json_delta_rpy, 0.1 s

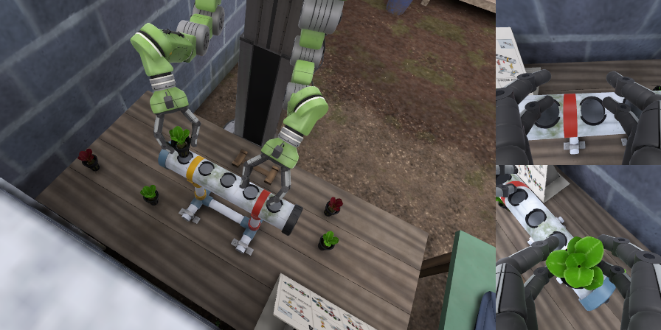R 615 39 1168, 42 51 -75, 75 -66 -3, 44, tips 19 -30 147, 18 30 147, -18 31 147, -18 -30 147. L 627 283 1144, 78 -8 -62, -10 -99 0, 65, tips 18 41 146, 18 -41 146, -18 -40 146, -18 41 146. Base. Camera 935 349 1825, -46 -16 -87, -46 88 8

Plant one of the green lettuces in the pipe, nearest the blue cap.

{"right": {"position": {"x": -0.4, "y": -0.1, "z": -4.6}, "rotation": {"roll": 0.0, "pitch": 0.3, "yaw": 0.0}}}
